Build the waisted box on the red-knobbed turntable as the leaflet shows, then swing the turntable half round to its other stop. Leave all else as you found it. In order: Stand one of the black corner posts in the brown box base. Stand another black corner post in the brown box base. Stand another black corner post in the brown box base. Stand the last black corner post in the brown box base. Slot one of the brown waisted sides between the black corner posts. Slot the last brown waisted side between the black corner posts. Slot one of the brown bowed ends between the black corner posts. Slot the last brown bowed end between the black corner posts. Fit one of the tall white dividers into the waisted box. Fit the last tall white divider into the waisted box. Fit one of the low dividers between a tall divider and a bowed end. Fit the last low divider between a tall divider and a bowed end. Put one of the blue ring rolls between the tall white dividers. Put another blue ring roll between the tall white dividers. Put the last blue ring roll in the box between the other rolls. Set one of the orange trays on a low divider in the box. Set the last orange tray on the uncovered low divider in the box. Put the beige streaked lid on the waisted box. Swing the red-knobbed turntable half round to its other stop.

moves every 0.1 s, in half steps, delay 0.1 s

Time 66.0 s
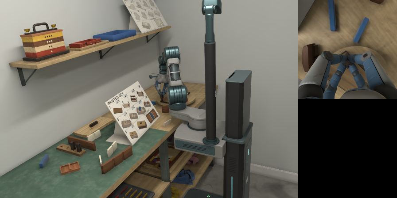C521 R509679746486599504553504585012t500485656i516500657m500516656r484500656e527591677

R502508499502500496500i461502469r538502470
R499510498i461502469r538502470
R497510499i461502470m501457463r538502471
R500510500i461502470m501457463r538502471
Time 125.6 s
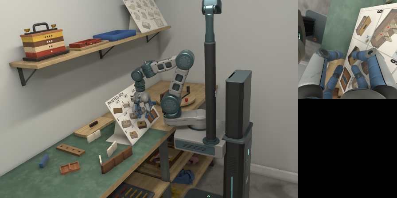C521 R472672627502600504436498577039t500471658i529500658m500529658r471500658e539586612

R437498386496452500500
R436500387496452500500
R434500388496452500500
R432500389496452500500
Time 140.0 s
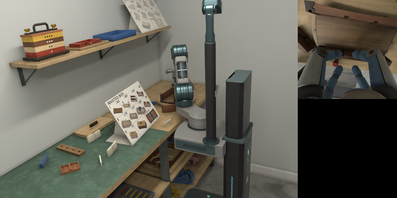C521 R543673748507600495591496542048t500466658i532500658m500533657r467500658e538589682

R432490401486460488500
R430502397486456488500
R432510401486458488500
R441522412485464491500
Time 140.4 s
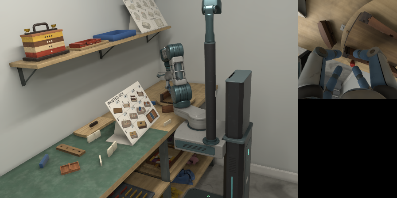C521 R530673727517598490574494567049t500466658i534500658m500534657r467500658e530586668

R453532430486472492500
R470536455490482495500
R484530477
R495516491497498499500
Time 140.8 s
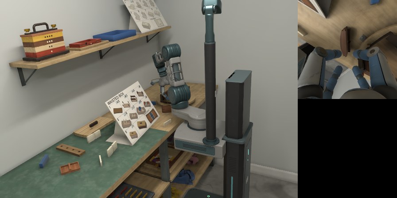C521 R523679717523596486563496577049t500466658i534500658m500534657r467500658e526585665

hold
hold
R492512491500500504500
R486524481500500507500
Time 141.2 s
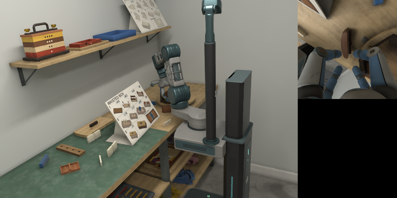C521 R521682715522597486563497578049t500466658i534500658m500534657r467500658e525585665

R483536475500498507500
R485544479
R489544486499500503500
R494538494
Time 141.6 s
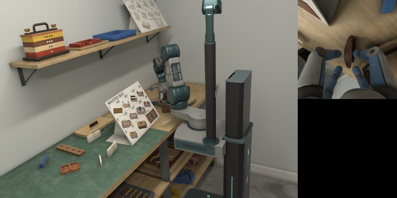C521 R519689712520597485563499578049t500466658i534500658m500534657r467500658e524586665

R500530500
R500526500t500505500i494500500m500495500r506500500
R500516500501500502500
Rt500505500i495500500r506500500
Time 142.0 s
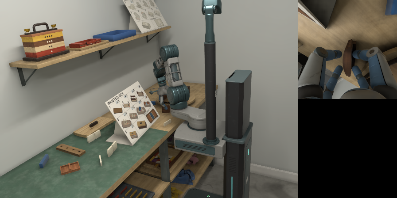C521 R518694712519597486563499578042t500470658i529500657m500531657r470500658e523587667

Rt500505500i496500501m500495500r506500500
Rt500505500i501500501r501500500
Rt500505500m500495500
Rt500500499i502500500m500495500
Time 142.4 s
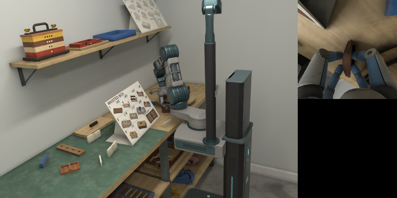C521 R518694712518597486563500578033t500474658i527500657m500526658r472500658e523587667

Rt500507497i490500496m500491496r513500495
Rt500519490i473500486m500474485r531500484
Rt500529483i459500473m500461472r544500471
Rt500531481i457500470m500458469r545500467
R500492500t500529482i458500471m500459470
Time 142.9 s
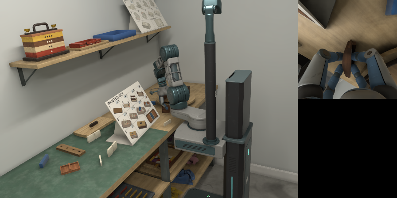C521 R518695712518597486563500578028t500477656i524500656m500523656r476500657e523587667

R501480502t500527484i461500474m500462473r542500471
R502452503500498500500t500522489i468500481m500469481r535500479
R504422507500494500500t500521490i470500483m500470482r533500481
R507396515499486503500t500522488i468500480m500468480r535500478
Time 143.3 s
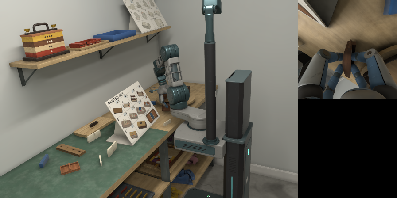C521 R519688712519597486562500579028t500476656i524500656m500523656r475500657e525585662

R512386528497474507500t500525486i464500476m500464476r539500474
R524402551497454511500t500528483i460500472m500461472r543500470
R534428571498434515500t500529483i459500471m500459470r544500468
R538460582498422515500
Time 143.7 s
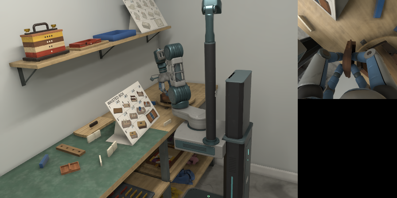C521 R523665722514599491533504594027t500477656i524500656m500523656r476500657e532584662

R540484585498418515500
R541496587499418514500
R541498587503420512500
R540500585506420513500
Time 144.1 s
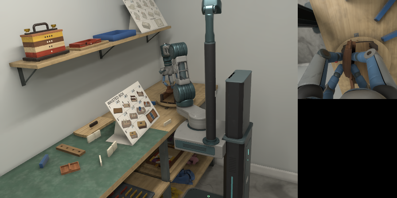C521 R531663738509600495481506598027t500477656i524500656m500523656r476500657e540586673

R539500584507418512500
R540500585508418509500
R540500585510418508500
R540500585511418507500
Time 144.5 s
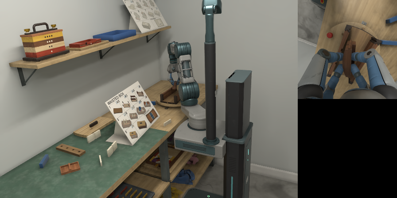C521 R539663756501600503429499571027t500477656i524500656m500523656r476500657e548589685

R540500585515418505500
R539502586515418502500
R539504586515420502500
R535510584514428501500
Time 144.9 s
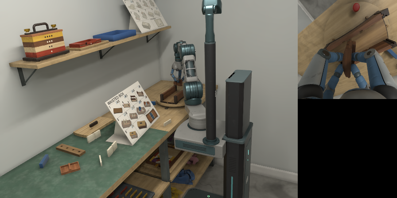C521 R548663777494599511401492510027t500477656i524500656m500523656r476500657e557596698

R532516576514438501500
R518526552512458500500
R509530530507480500500
R500518512503494501500
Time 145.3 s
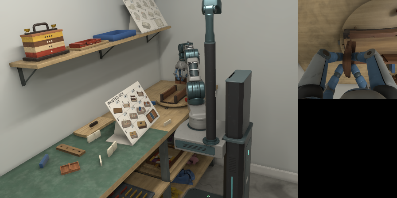C521 R553668788490598515403493479027t500477656i524500656m500523656r476500657e563605708

hold
hold
hold
hold
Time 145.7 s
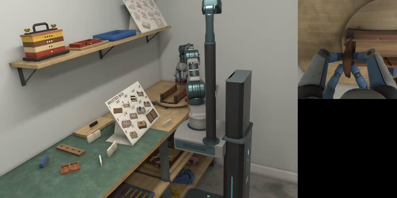C521 R553669789489598516403493478027t500477656i524500656m500523656r476500657e563606708

R498500501
hold
R497504499503498498500
R499506498504498495500
R500508496504498495500
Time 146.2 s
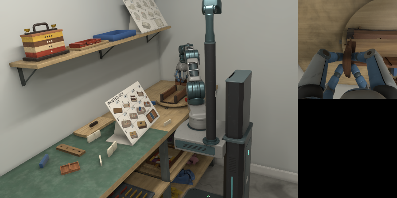C521 R553670789490598517403494477027t500477656i524500656m500523656r476500657e562604707

R502510499i459499470m500459469r544499468
R502510499
R500510500
R498510501
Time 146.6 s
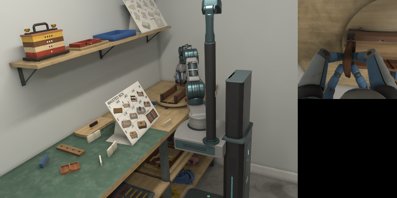C521 R553672789491598518403496476027t500477656i524500656m500523656r476500657e561603706

R500512500
R500512500
R499510498
R499510498
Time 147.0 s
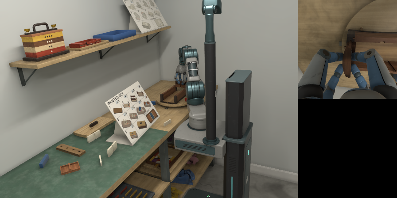C521 R553675789491598518403496476027t500477656i524500656m500523656r476500657e561603706

R500510500i459499470r544499468
R500510500i459499470r544499468
R500510500i459499470r544499468
R500510500t500528484i459499470r544499468
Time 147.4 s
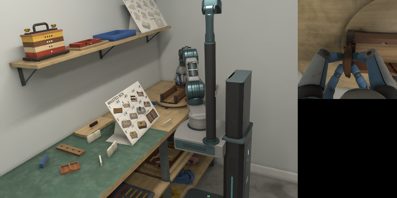C521 R553677789491598518403496476027t500477656i524500656m500523656r476500657e561603706

R500510500i459499470r544499468
R500512500i459499470r544499468
R500512500i459499470r544499468
R500510500i459499470r544499468
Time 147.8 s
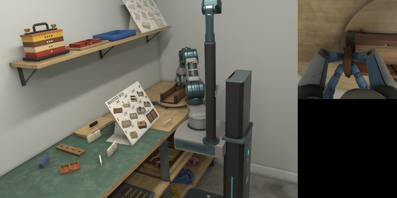C521 R553679789491598518403496476027t500477656i524500656m500523656r476500657e561604706

R500508500i459499470r544499468
R499510498i459499470r544499468
R499510498i459499470r544499468
R500510500i459499470r544499468
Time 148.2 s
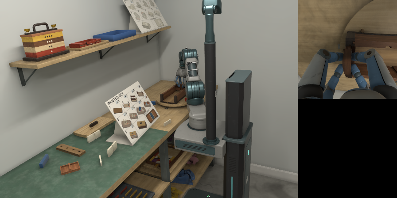C521 R553682789491598518403496476027t500477656i524500656m500523656r476500657e560604707

R500510500t500523488i464498477m501464476r538498475
R498512501t500519491i470498482m501469481r533498480
R498510501i470498482m501469481r533498480
Ri469498482r533498480
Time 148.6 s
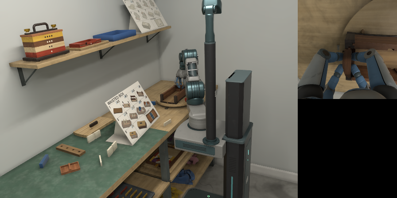C521 R553684789491598518403496476028t500476656i524500656m500523656r475500657e560604707

Rt500521489i467498480m501467479r535498478
R500504500t500524487i464498476m501463475r539498474
Rt500527485i460498472m501460471r543498470
Rt500528484i458498470m501458469r544498468
R500500500i459498470r544498468
Ri459498471r544498468
Ri459498471r544498468
Ri459498471r544498468
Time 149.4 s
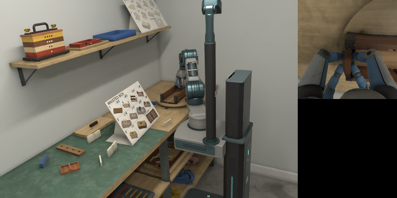C521 R553684789491598518403496476030t500475657i525500656m500524657r474500657e560604707

Rt500518492i473499485m500473484r529499484
Rt500503499i495500498m500495498r505500498
Rt500498500i502500500m500502500r498500500
Rt500497500i503500500m500503500r497500500
Rt500496500i504500500m500504500r496500500
hold
Ri503500500
Ri503500500
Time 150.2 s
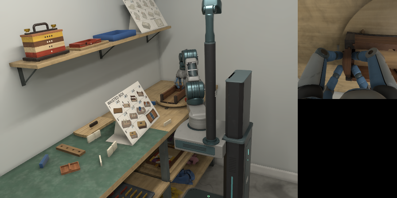C521 R553684789491598518403496476038t500471657i528500656m500528657r470500658e560604707

R500492500
R500468500
R486450497498504501500t500497500i503500501m500503500r497500500
R456448485497514502500t500496500i503500501m500504500
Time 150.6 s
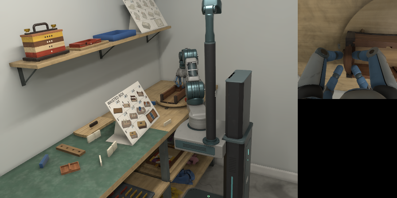C521 R552678789491598518403495477040t500470657i530500656m500529657r469500658e560604706

R420460476495524503500i503500501m500504500r497500500
R394474469492530502500t500498501i502500501m500503501
R384486463492534502500
R381494462493536504500
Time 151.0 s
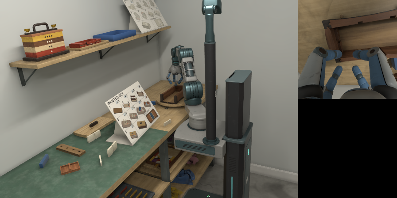C521 R532672783493599515400493498048t500466658i533500657m500533657r466500658e549600702

R381498462493536504500
R382500464493536504500
R380500465493536504500
R381500462492536502500
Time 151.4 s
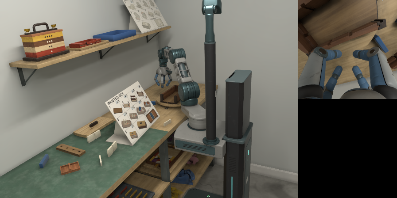C521 R507672775493599512404490525049t500466658i533500657m500534658r466500658e534600699

R381500462492536502500
R382500464492536502500
R382502464495536503500
R382508464495536503500
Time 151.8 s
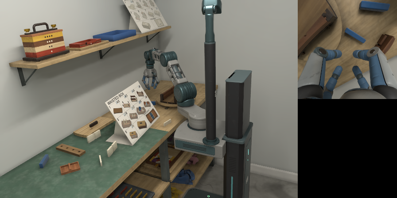C521 R482672767495599509414491550049t500466658i533500657m500534658r466500658e519605698

R386516467494534501500
R399528473494530501500
R419532479497524502500
R445528487498518501500
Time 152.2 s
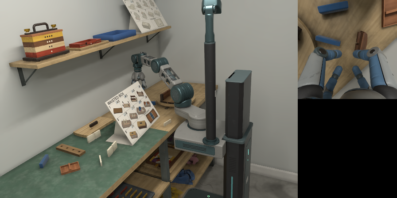C521 R459678761496600506429493570049t500466658i533500657m500534658r466500658e505615698

R467520492498510501500
R485510498
R498502501501502502500
hold
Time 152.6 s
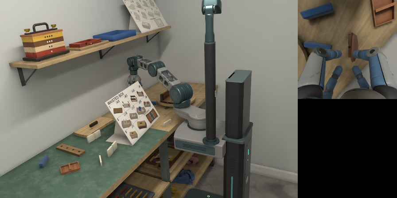C521 R456680760495600506431493572049t500466658i533500657m500534658r466500658e502618699

R500500500500500500500
hold
hold
R487510494
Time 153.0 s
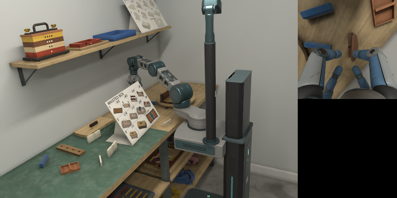C521 R456680760495600506431493572049t500466658i533500657m500534658r466500658e502618699

R473522486
R462536481
R468542482
R479544489
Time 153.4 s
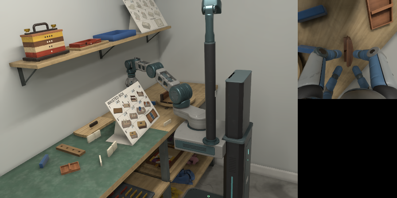C521 R449688757496600505431493572049t500466658i533500657m500534658r466500658e498621697

R491540496
R499534498
R502528499t500506500i495500500m500494500r505500500
R500516500
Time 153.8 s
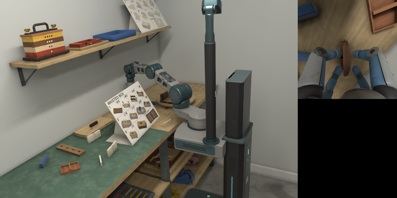C521 R449694756496600506431493572046t500468658i532500657m500533658r467500658e497622697

Rt500506500i495500500m500494500r505500500
R500500500t500506500i495500500m500494500r505500500
Rt500506500i495500500m500494500r505500500
Rt500501500i498500500m500499500r505500500
